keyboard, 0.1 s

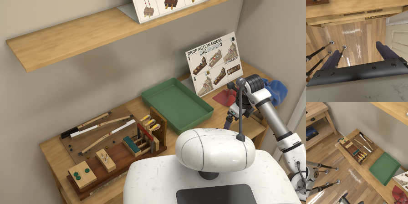R 349 882 838, -1 98 18, 74 -11 66, 110. Base. Camera 2093, 1 68 73, 100 -1 0

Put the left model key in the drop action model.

> a16 f6 w7 i2 e2 j1 x40
